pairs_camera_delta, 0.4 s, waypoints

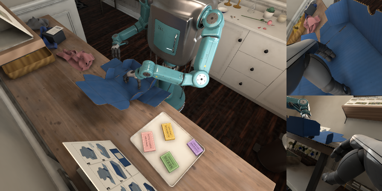R -200 -282 1228, 19 98 1, -25 6 -97, 43, tips 15 17 125, 21 75 125, 4 75 125. L -67 -73 1006, -8 64 76, 80 49 -33, 81, tips 15 3 124, 21 -94 125, 4 -94 125. Base. Camera 1575, 3 -60 -80

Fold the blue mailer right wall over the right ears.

R: position x=+1 y=+14 z=-48 rotation rx=+0.4 ry=+0.2 rz=+0.0 grip=-3 thumb thumb_x=+0 thumb_y=+1 thumb_z=+0 index index_x=+0 index_y=-1 index_z=+0 middle middle_x=+0 middle_y=-1 middle_z=+0 | L: position x=+0 y=+7 z=+6 rotation rx=+0.3 ry=+0.2 rz=-0.3 grip=-4 thumb thumb_x=+0 thumb_y=-4 thumb_z=+1 index index_x=-1 index_y=+0 index_z=+0 middle middle_x=+0 middle_y=+1 middle_z=+0 | base forward=+0 left=+0 turn_left=+0.0
